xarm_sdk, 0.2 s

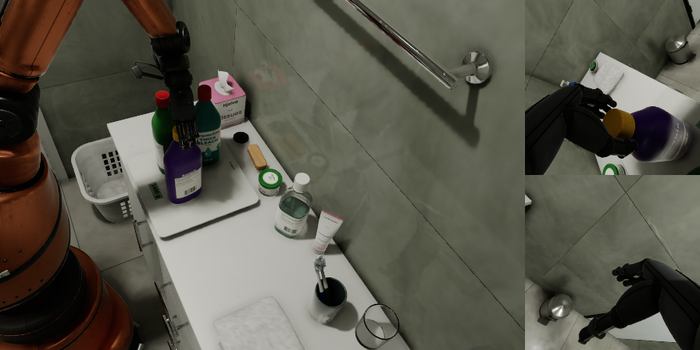R 553 94 329, 0 0 -100, 100 0 0, 81, tips 13 -10 103, 18 89 104, 3 90 105, -11 90 102. L 29 493 262, 0 0 -100, -100 0 0, 55, tips 12 -6 104, 17 -73 105, 3 -73 105, -11 -72 102. Camera 725 357 974, -57 30 -77, 35 93 10
right.set_servo_cartesian([553.2, 94.3, 328.9, -180.0, 0.0, 90.0])
right.set_gripper_position(850)
right.move_thumb(12.5, -10.3, 103.3)
right.move_index(17.8, 89.0, 104.3)
right.move_middle(3.3, 89.6, 105.3)
right.move_ring(-10.6, 89.9, 102.2)
left.set_servo_cartesian([29.2, 493.2, 262.1, 180.0, 0.0, -90.0])
left.set_gripper_position(575)
left.move_thumb(12.3, -5.8, 104.2)
left.move_index(17.3, -73.1, 105.5)
left.move_middle(3.5, -72.8, 105.2)
left.move_ring(-10.5, -72.4, 102.2)

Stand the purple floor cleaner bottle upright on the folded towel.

right.set_servo_cartesian([553.2, 94.2, 328.8, -180.0, 0.0, 90.0])
left.set_servo_cartesian([29.2, 493.1, 262.2, 180.0, 0.0, -90.0])
left.set_gripper_position(509)
left.move_thumb(12.2, -12.0, 104.3)
left.move_index(17.2, -69.0, 105.5)
left.move_middle(3.5, -67.8, 105.3)
left.move_ring(-10.5, -67.5, 102.2)
